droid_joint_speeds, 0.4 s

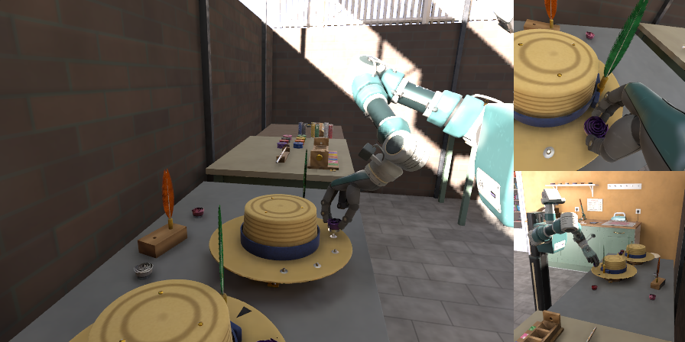R joints 114 13 -114 134 -116 90 -14, 405 38 107, 20 26 -94, 80 -60 1, 26, tips 16 26 124, 23 67 125, 6 67 125, -10 43 56, -22 42 51. Torso joints 610. Base. Camera 361 758 433, 30 -91 -28, -95 -32 0

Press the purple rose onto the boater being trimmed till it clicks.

[-0.07, -0.03, -0.07, -0.01, -0.10, 0.00, 0.06, 0.87, 0.000, 0.000, 0.000, 0.000, 0.000, 0.000, 0.000, 0.000, 0.000, 0.000, 0.000, 0.000, 0.000, 0.000, 0.000, 0.000, 0.000, 0.000, 0.000]
